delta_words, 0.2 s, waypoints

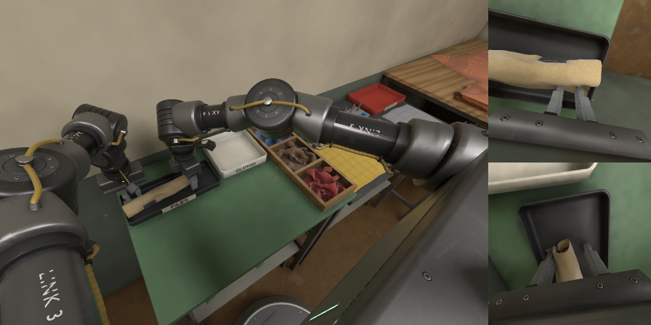R -156 595 457, 0 100 0, 60 0 -80, 50. L -319 596 384, 0 100 0, -86 0 -52, 21. Base. Camera 615, 3 74 67, 100 -5 0

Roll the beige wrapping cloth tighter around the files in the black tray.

R right 0 L up 1 tipaway 0 close 4
